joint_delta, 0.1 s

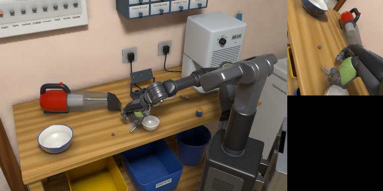R joints 144 61 50 123 82 66 -117, 481 -126 934, -1 0 -100, 100 -4 -1, 14, tips 19 30 98, 21 71 98, 6 50 71, -12 46 64, -26 44 59. Torso joints 660. Camera 25 653 1722, 37 -72 -58, -89 -46 1

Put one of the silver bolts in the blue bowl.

R500496499501497502503499t500500500i500500500m500499500r500500500l500500500
